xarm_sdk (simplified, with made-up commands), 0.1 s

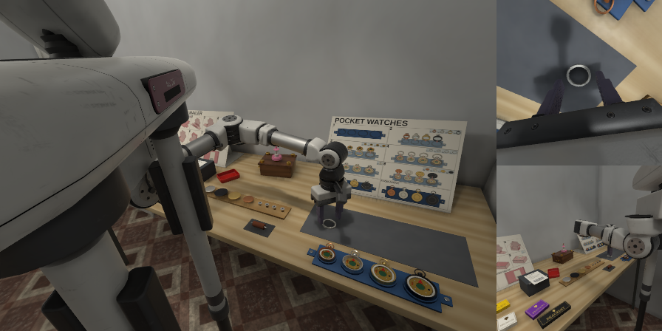R 284 -536 34, 0 0 -100, -18 98 0, 53. Base. Camera -292 -298 548, 89 1 -45, -5 -99 -11
arm.set_servo_cartesian([284.2, -535.9, 34.2, 180.0, -0.1, -169.5])
arm.set_gripper_position(411)
base.move(0.0, 0.0, 0.0)

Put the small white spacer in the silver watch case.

arm.set_servo_cartesian([283.9, -536.5, 32.9, 180.0, 0.0, -169.5])
base.move(-0.1, -0.1, 0.0)
